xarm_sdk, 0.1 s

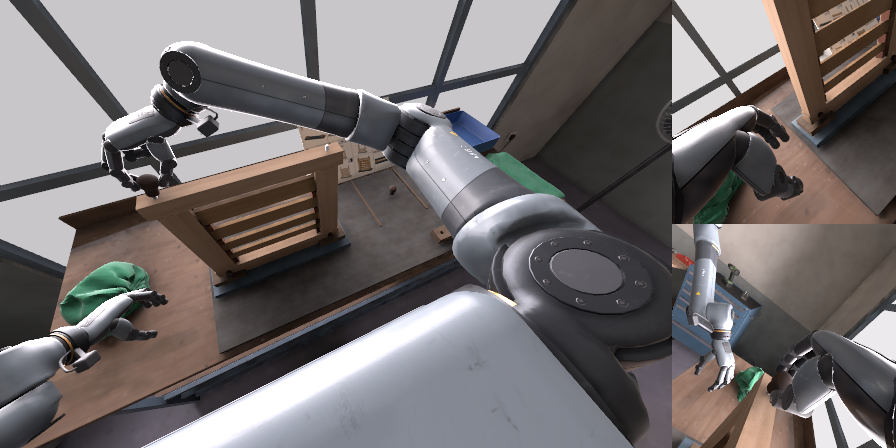R 535 166 448, -3 36 -93, -1 93 36, 24, tips 17 26 124, 25 66 125, 6 66 124, -13 42 57. L 408 319 172, -2 -26 -97, -97 24 -5, 56, tips 17 -10 124, 27 -82 125, 6 -83 125, -16 -83 121. Base. Head -24 55. Camera 116 -30 742, 52 -23 -82, -41 -91 0
right.set_servo_cartesian([535.4, 165.7, 447.9, 159.2, -1.3, -179.0])
right.set_gripper_position(210)
right.move_thumb(16.8, 25.9, 123.5)
right.move_index(25.2, 66.0, 125.1)
right.move_middle(5.6, 66.1, 124.3)
right.move_ring(-13.5, 42.2, 57.2)
left.set_servo_cartesian([408.3, 318.9, 171.6, -177.3, -14.6, -104.7])
left.set_gripper_position(492)
left.move_thumb(16.8, -10.5, 123.7)
left.move_index(26.8, -82.3, 124.9)
left.move_middle(5.6, -82.7, 124.6)
left.move_ring(-15.8, -82.7, 121.2)
base.move(0.0, 0.0, 0.0)
head.move(-23.9, 55.0)

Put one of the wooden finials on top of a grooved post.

right.set_servo_cartesian([535.1, 172.3, 446.4, 165.1, -1.5, -179.2])
right.set_gripper_position(80)
right.move_thumb(20.0, 47.0, 117.4)
right.move_index(24.2, 54.0, 121.8)
right.move_middle(5.6, 57.4, 121.3)
right.move_ring(-13.2, 41.4, 57.7)
left.set_servo_cartesian([408.3, 319.3, 171.5, -177.3, -14.7, -104.7])
left.move_thumb(16.9, -10.5, 123.7)
left.move_index(26.9, -82.5, 124.9)
left.move_middle(5.6, -83.4, 124.6)
left.move_ring(-15.9, -82.3, 121.1)
